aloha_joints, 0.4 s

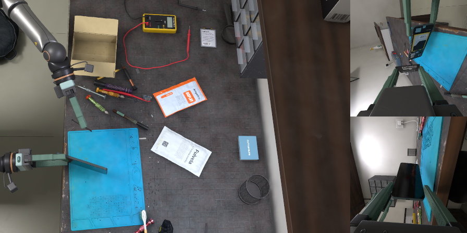R joints 7 34 -29 116 -43 -37 -14, 552 -212 69, 100 5 3, 2 8 -100, 77. L joints 86 13 -83 66 -73 32 55, 615 -124 168, 37 -83 -42, -2 45 -89, 49. Torso joints 199. Camera 652 -666 1574, 16 37 -91, 99 -5 16
[1.501, 0.223, -1.449, 1.150, -1.277, 0.551, 0.961, 0.62, 0.117, 0.599, -0.510, 2.024, -0.743, -0.642, -0.236, 0.96, 0.199]

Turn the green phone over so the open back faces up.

[1.514, 0.208, -1.450, 1.141, -1.354, 0.607, 0.572, 0.58, -0.096, 0.266, -0.284, 1.933, -1.410, -0.340, 0.555, 0.86, 0.200]
